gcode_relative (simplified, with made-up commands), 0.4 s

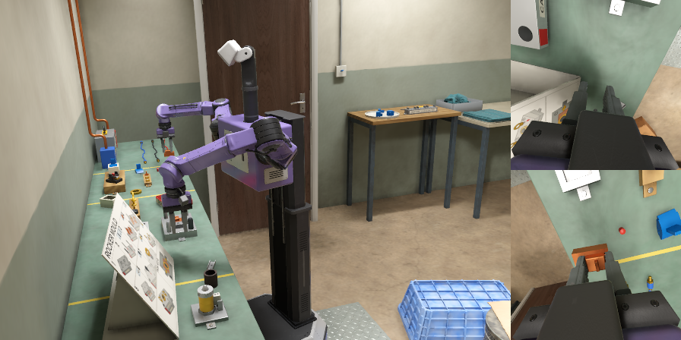R 189 -744 114, 0 0 -100, 95 -32 0, 30. L 489 239 104, 0 0 -100, -97 24 0, 28. Base. Camera 933 1604 755, -46 -83 -31, -87 49 -4

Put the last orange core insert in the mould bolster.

T1 G91 G1 X0.5 Y0.2 Z4.5 A0.0 B0.0 C-0.5 S0.1
